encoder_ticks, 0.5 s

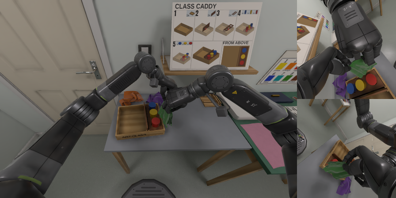R joints 68 49 -52 120 -86 73 141, 399 -106 245, 29 7 -96, -14 99 3, 0, tips 16 40 123, 23 56 124, 6 55 124, -10 43 56, -22 42 51. L joints 74 8 -56 83 77 -81 -16, 473 -97 246, 1 -2 -100, -14 99 -2, 0, tips 15 -36 126, 25 -50 126, 6 -52 126, -10 -43 56, -22 -41 51. Torso joints 297. Base. Head 0 42. Camera 95 -2 611, 72 0 -70, 0 -100 0
2817,2606,1455,3410,1070,2880,3653,0,16,40,123,23,56,124,6,55,124,-10,43,56,-22,42,51,2894,2137,1413,2998,2923,1129,1865,0,15,-36,126,25,-50,126,6,-52,126,-10,-43,56,-22,-41,51,297,0,0,2048,2047,2525

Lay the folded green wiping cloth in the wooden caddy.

2801,2556,1418,3398,1002,2855,3682,0,16,45,122,22,53,123,6,54,123,-10,43,55,-22,42,51,2858,2182,1419,3012,2933,1136,1820,0,16,-52,121,22,-43,123,6,-46,123,-10,-43,56,-21,-41,51,297,0,0,2048,2048,2525
